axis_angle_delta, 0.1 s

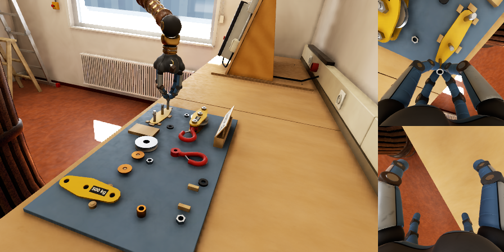R 353 -669 1253, 1 -1 -100, 17 -99 1, 195, tips 0 -110 179, 109 0 179, 0 109 179, -109 0 179. L 561 355 1053, 0 0 -100, -42 -91 0, 13, tips 0 14 178, 18 -1 179, 0 -19 178, -15 0 178. Base. Camera 770 -603 1416, -9 88 -47, 99 15 8

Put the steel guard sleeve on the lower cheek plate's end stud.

right position: 0.0 0.0 0.0
left position: 0.0 0.0 -0.3; rotation: -0.69 -0.69 -0.22 0.1; gripper: 0.0; thumb: 0.1 -0.8 -0.4; index: -1.7 -0.1 -0.9; middle: 0.1 1.5 -0.8; ring: 1.1 -0.2 -0.6
base: 0.0 0.0 0.0
